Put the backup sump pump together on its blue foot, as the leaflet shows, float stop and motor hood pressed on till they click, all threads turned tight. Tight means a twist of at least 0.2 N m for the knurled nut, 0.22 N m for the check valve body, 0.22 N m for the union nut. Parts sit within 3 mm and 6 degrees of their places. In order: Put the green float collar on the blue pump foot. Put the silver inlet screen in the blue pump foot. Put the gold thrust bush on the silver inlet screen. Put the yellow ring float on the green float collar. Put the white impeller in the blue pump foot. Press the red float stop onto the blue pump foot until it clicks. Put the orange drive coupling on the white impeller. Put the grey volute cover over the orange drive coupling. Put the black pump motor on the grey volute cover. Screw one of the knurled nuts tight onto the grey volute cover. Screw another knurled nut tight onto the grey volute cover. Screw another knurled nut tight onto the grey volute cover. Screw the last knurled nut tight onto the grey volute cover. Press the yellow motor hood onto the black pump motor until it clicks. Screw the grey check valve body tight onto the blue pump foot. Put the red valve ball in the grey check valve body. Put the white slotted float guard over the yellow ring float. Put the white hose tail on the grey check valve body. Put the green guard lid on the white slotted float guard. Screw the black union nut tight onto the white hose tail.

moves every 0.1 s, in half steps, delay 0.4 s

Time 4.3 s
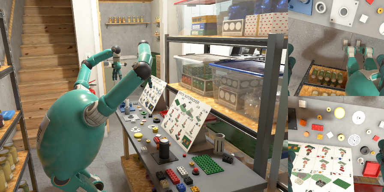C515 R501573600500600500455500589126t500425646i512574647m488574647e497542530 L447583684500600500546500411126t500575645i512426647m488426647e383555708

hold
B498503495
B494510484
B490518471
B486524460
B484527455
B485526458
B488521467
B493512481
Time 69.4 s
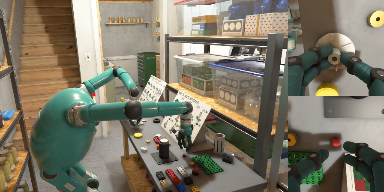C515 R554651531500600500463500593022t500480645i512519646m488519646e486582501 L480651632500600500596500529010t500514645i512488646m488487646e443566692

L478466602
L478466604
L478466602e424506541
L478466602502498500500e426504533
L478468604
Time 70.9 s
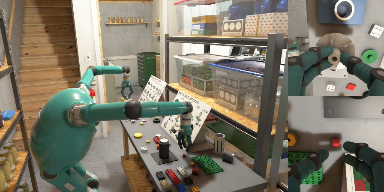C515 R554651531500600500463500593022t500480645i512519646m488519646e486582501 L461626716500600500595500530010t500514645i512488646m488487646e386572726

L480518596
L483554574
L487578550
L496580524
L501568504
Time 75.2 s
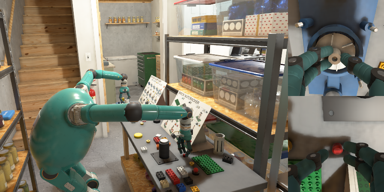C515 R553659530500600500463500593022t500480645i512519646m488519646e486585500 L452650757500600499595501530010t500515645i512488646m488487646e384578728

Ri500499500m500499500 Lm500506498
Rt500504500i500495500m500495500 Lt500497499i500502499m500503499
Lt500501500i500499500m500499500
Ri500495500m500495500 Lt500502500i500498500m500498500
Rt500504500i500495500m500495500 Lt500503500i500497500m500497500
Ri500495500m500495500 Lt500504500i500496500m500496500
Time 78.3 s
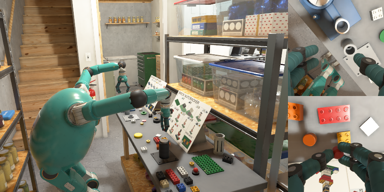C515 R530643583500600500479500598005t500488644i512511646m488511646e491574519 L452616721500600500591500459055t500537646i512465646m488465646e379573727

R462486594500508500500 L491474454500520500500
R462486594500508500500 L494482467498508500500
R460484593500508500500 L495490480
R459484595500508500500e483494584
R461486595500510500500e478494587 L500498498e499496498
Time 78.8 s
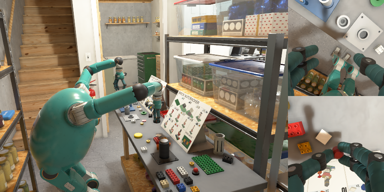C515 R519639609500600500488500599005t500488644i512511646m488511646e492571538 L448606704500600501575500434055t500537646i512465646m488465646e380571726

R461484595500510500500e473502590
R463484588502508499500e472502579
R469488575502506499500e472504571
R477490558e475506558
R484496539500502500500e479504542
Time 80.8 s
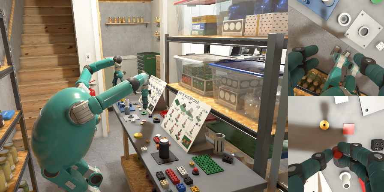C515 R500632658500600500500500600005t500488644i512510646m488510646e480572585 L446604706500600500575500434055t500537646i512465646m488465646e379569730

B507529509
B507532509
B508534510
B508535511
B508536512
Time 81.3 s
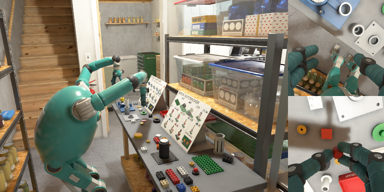C515 R496632675500600500497500600005t500488644i512510646m488510646e479572601 L441604722500600500577500436055t500537646i512465646m488465646e374569743

B508537512
B509539512
B509539512
B509539512
B509539512
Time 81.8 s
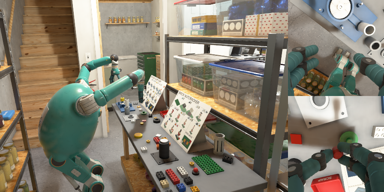C515 R491632700500600500492500600005t500488644i512510646m488510646e477572624 L434604744500600500579500439055t500537646i512465646m488465646e366569762

B509539511
B508538511
B508537511
B508536511
B508534511
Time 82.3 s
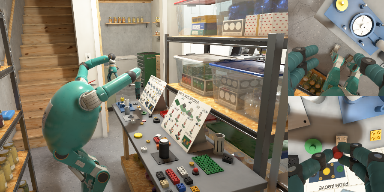C515 R484632727500600500488500599005t500488644i512510646m488510646e473572650 L425604768500600500582500443055t500537646i512465646m488465646e357569783

B508532511
B507531510
B506529508
B506526508
B506523507
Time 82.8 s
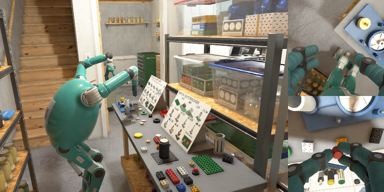C515 R476632751500600500484500599005t500488644i512510646m488510646e469572675 L416604790500600500584500446055t500537646i512465646m488465646e347569802

B505521506
B504518505
B503515505
B502511504
B502508503
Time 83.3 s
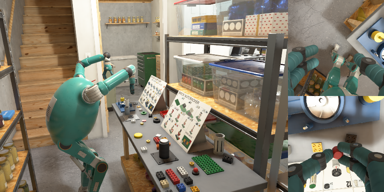C515 R470632769500600500481500598005t500488644i512510646m488510646e465572693 L408604806500600500586500449055t500537646i512465646m488465646e338569816

B502505502
hold
hold
hold
hold
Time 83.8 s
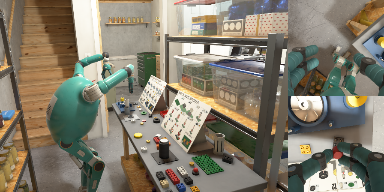C515 R467632777500600500479500598005t500488644i512510646m488510646e462572702 L404604813500600500587500450055t500537646i512465646m488465646e334569823

hold
R496500501
R478498505
R454496511
R430498517
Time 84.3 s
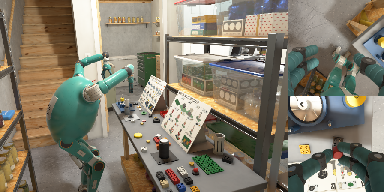C515 R467632777500600500479500598005t500488644i512510646m488510646e462572703 L404604813500600500587500450055t500537646i512465646m488465646e334569824

R417498520
R423498520
R436502517e470490521
R458512510
R479516503
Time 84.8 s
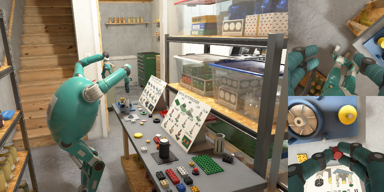C515 R455632780500600500479500598005t500488644i512510646m488510646e460570705 L404604813500600500587500450055t500537646i512465646m488465646e334569824

R492512500
hold
hold
hold
R502502500502500500500
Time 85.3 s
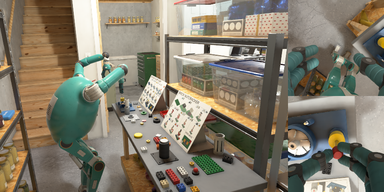C515 R443634783500600500479500598005t500488644i512510646m488510646e454569709 L404604813500600500587500450055t500537646i512465646m488465646e334569824

R504506499509500504500
R505508497511500505500
R503510497507500504500
R500512500
R500512502
R500510500
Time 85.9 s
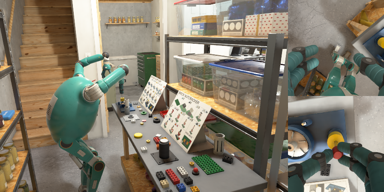C515 R443635783498600505479495598005t500488644i512510646m488510646e456570708 L404604813500600500587500450055t500537646i512465646m488465646e334569824

R500510498
R500510500
R500506500
R500500500
hold
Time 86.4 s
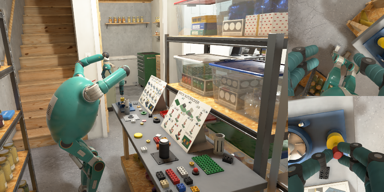C515 R443637783497600507479493598005t500488644i512510646m488510646e458571706 L404604813500600500587500450055t500537646i512465646m488465646e334569824

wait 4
R500506500
R500510500
R500514500
R500518500
R500518500i500482492m500479489
R500520498
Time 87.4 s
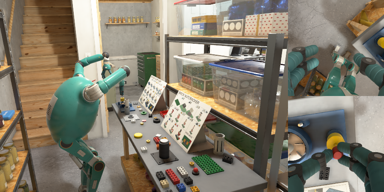C515 R443638783497600507479493598005t500488644i512510646m488510646e459571706 L404604813500600500587500450055t500537646i512465646m488465646e334569824

R500520498
R500520500
R500520500498500500500
R500516500
R500506500
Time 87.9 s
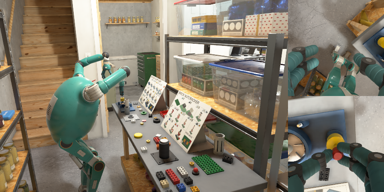C515 R443639783497600507479492597004t500488644i512510645m488509645e459572706 L404604813500600500587500450055t500537646i512465646m488465646e334569824

R500496498
R500496498
hold
hold
Rt500512495i500490496m500490496
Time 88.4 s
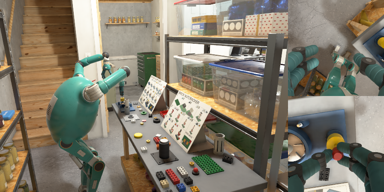C515 R443639783497600507479493598004t500488644i512510645m488509645e459572706 L404604813500600500587500450055t500537646i512465646m488465646e334569824

Rt500499500i500499500m500499500
R500498500t500498500i500501500m500501500
Rt500497500i500502500m500502500
Rt500497499i500503499m500503499
Rt500492500i500509500m500509500
Rt500489501i500515500m500516500
Ri500515500m500515500
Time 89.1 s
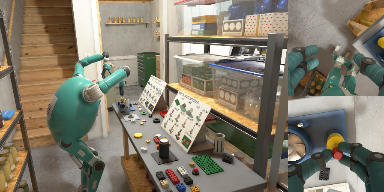C515 R443639783497600506479493598008t500486645i512511646m488511646e459572706 L404604813500600500587500450055t500537646i512465646m488465646e334569824

Ri500508500m500508500
Rt500497500i500502500m500502500
R502492499
R508478494
R523466483
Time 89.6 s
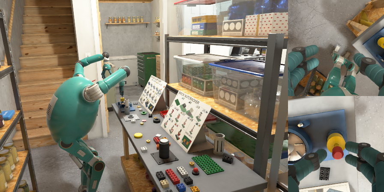C515 R443639783497600506479493598032t500476645i512525646m488525646e459572706 L404604813500600500587500450055t500537646i512465646m488465646e334569824

R545458468500502500500
R564458452e534472449
R570464437498504500500e539472436
R571476425498504500500e543478426
R566488418498504500500e545486419
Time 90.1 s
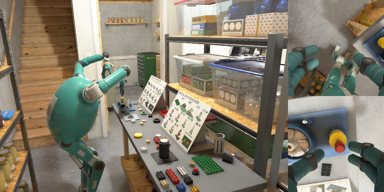C515 R446634781498600506479493598037t500473645i512527646m488527646e460570704 L404604813500600500587500450055t500537646i512465646m488465646e334569824

R561500412498504500500e543494418
R558504409498504500500e539496413
R557508407e533498411
R556508409498504501500e526500412
R556508409
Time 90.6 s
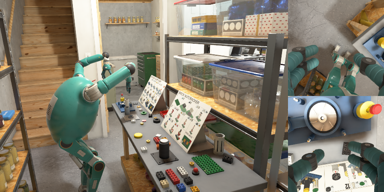C515 R464626763498600506482494598037t500473645i512527646m488527646e472564686 L404604813500600500587500450055t500537646i512465646m488465646e334569824

R556508409498504500500
R554508410498504500500
R554508408498504500500e505508417
R556506409498504500500e498504419
R556506409e495508422
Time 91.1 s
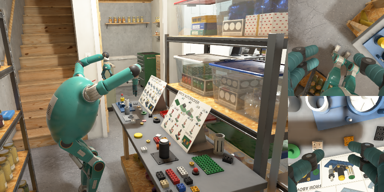C515 R480628738498600505486495599037t500473645i512527646m488527646e481564661 L404604813500600500587500450055t500537646i512465646m488465646e334569824

R556506409498504500500e492512424
R556508409e490514427
R556510409498504500500e488516433
R556508409498504500500e485514438
R556506409498504500500e483512444
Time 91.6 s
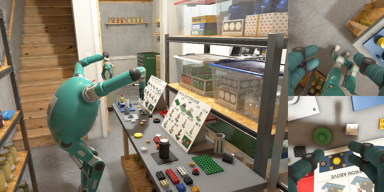C515 R495630713499600504489495599037t500473645i512527646m488527646e482566638 L404604813500600500587500450055t500537646i512465646m488465646e334569824

R558508409e482512448
R556510411498504500500
R554508410
R551508406499504498500
R543510402499504498500
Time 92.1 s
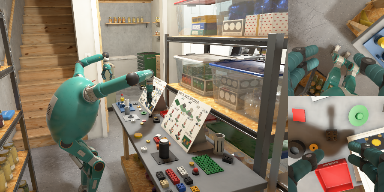C515 R511632688499600503493497600037t500473645i512527646m488527646e479570619 L404604813500600500587500450055t500537646i512465646m488465646e334570824

R534512399498504500500
R524512399498504500500
R516514395
R512514394500504500500
R510514395500504500500
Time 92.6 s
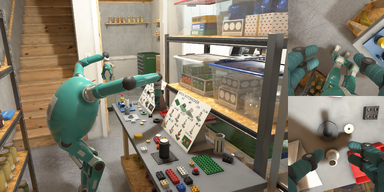C515 R525635662500600502496498600037t500473645i512527646m488527646e474574607 L404604813500600500587500450055t500537646i512465646m488465646e334569824

R510514395498504500500
R510516395498504500500
R510516395499504498500
R509514393499504498500
R509514393498504500500
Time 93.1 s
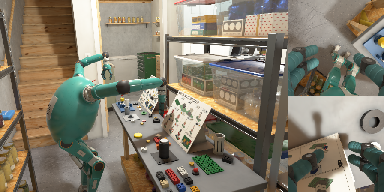C515 R530639633500600502500498600037t500473645i512527646m488527646e466578595 L404604813500600500587500450055t500537646i512465646m488465646e334569824

R510516395498504500500
R510516393
R510514393498502500500
R510514393
R509516401
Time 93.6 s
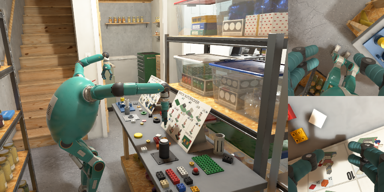C515 R533643604500600501503499600037t500473645i512527646m488527646e460579589 L404604813500600500587500450055t500537646i512465646m488465646e334569824

R503518414e522510520
R498518435e518506517
R494516457e507508506
R492514475498500500500
hold
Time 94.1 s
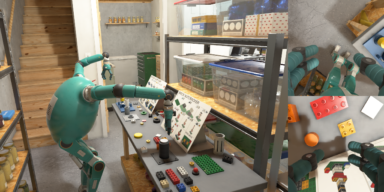C515 R535647576500600501505499600037t500473645i512527646m488527646e462582590 L404604813500600500587500450055t500537646i512465646m488465646e334569824

hold
hold
R500502500
hold
R495508497
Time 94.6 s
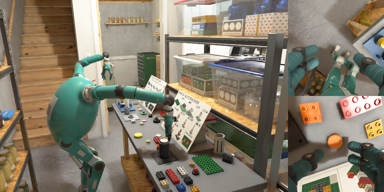C515 R534650565500600500505500600037t500473645i512527646m488527646e465584592 L404604813500600500587500450055t500537646i512465646m488465646e334569824

R491516494
R493526496
R496534499
R500534500
R500528500
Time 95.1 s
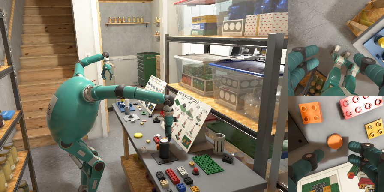C515 R534651565500600500505500600037t500473645i512527646m488527646e464583592 L404604813500600500587500450055t500537646i512465646m488465646e334569824

R500520500
R500514500
hold
hold
R500500500
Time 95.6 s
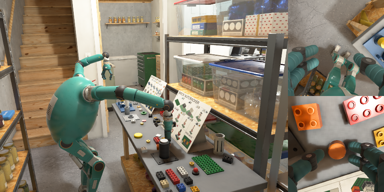C515 R533659564500600500505500600037t500473645i512527646m488527646e465585591 L405604813500600500587500450055t500537646i512465646m488465646e334569824

hold
Rt500504500i500497500m500497500
Ri500496500
Rt500504500m500496500
Rt500504500i500496500m500496500
Rt500504500i500496500
Rt500504500i500496500m500496500
Rt500504500i500496500
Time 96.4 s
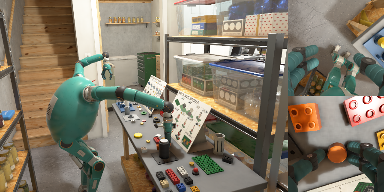C515 R533661564500600500505500600032t500475645i512525646m488525646e465586592 L404604813500600500587500450055t500537646i512465646m488465646e334569824

Rt500499500i500501500m500496500
Rt500502499i500499500m500499500
Rt500507498i500496499m500497499
Rt500510497i500493498m500495498
Rt500508498i500495499m500496499
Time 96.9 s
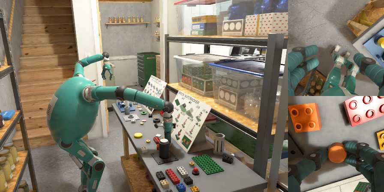C515 R533661564500600500505500600024t500479646i512520647m488521646e465586592 L404604813500600500587500450055t500537646i512465646m488465646e334569824

R500498500i500494499m500495499
R500484500
R501466504i500494498
R498446524
R497436551
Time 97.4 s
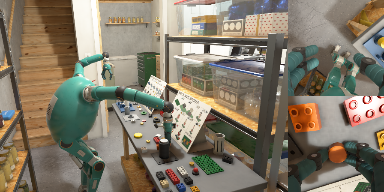C515 R533661564500600500505500600022t500481645i512520646m488520646e465586592 L404604813500600500587500450055t500537646i512465646m488465646e334569824

R495444577
R494460597t500508497i500493498m500494498
R493472608501500502500t500509497m500493498
R493476610t500510496i500492497m500492497
R493478610
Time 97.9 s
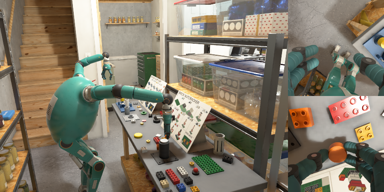C515 R532649572501600500505500600022t500481645i512520646m488520646e461582589 L404604813500600500587500450055t500537646i512465646m488465646e334569824

R493478610i500491498
R492478612
R493478610
R493478610
R495480610e531488533
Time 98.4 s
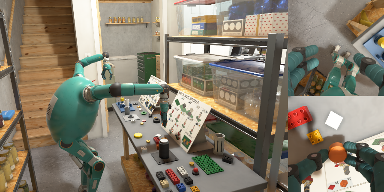C515 R530641601500600500505500600021t500481645i512519646m488519646e457579586 L404604813500600500587500450055t500537646i512465646m488465646e334569824

R493480610e535484540
R493478610
R486480606500500502500
R477482606
R464486602
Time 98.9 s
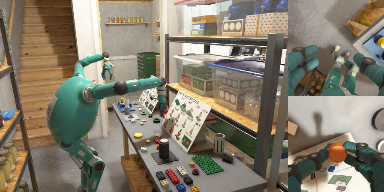C515 R529635631501600500505500600021t500481645i512519647m488519646e463577592 L404604813500600500587500450055t500537646i512465646m488465646e334569824

R452490599
R443492595
R436496589e514484533
R432496588e515482537
R432496588e519484546
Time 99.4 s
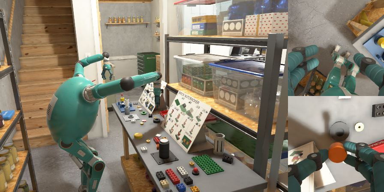C515 R522631660500600499505500600021t500481645i512519647m488519646e471574604 L405604813500600500587500450055t500537646i512465646m488465646e334570824

R432496588e520486551
R434496589e520484559
R434496589e520482569
R434496589e517482572
R432498588500500502500e516486576
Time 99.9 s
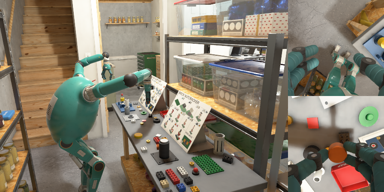C515 R504629685501600500505500600021t500481645i512519647m488519646e476570614 L404604813500600500587500450055t500537646i512465646m488465646e334569824

R434498589e511484579
R434496589e505482586
R434496589e500484589
R434496589
R434498589
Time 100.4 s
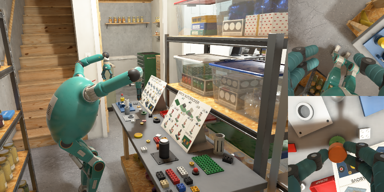C515 R485628709500600500505500600021t500481645i512519647m488519646e481566633 L404604813500600500587500450055t500537646i512465646m488465646e334569824

R434502589
R437510587e478496595
R442530584e475502593
R449548578
R461558564
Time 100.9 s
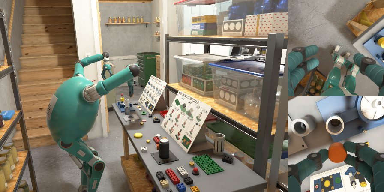C515 R467628734500600500505500600021t500481645i512519647m488519646e480562658 L404604813500600500587500450055t500537646i512465646m488465646e334569824

R472558546
R483548527
R493534513
R497518505
R500506502
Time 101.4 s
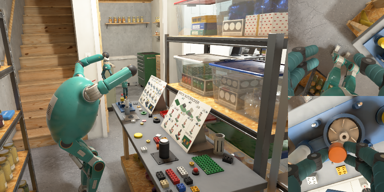C515 R453638754499600500505501600021t500481645i512519647m488519646e474565683 L404604813500600500587500450055t500537646i512465646m488465646e334569824

hold
hold
R500502498502500500500
R500506498504500501500
R500510498t500510497i500491496m500493498
R500510498
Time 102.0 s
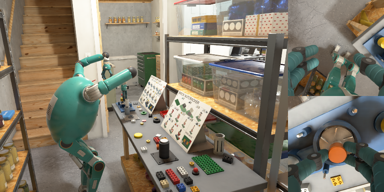C515 R451645757500600500505500600021t500481645i512519647m488519646e473570688 L404604813500600500587500450055t500537646i512465646m488465646e334569824

R500510500
R500510500
R500510500
R500508500
R500508500
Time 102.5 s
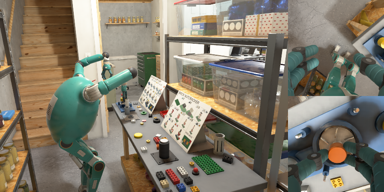C515 R451646757499600502505498600021t500481645i512519646m488519646e474571687 L404604813500600500587500450055t500537646i512465646m488465646e334569824

R500510500
R500508500
Re498496501
R500500500
hold
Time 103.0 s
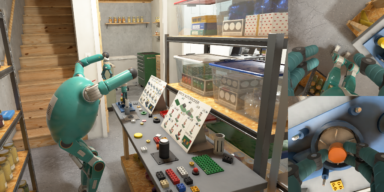C515 R451649757499600502505498600021t500481645i512519646m488519646e475572687 L404604813500600500587500450055t500537646i512465646m488465646e334569824

hold
hold
hold
hold
Rt500507498i500494499m500495499
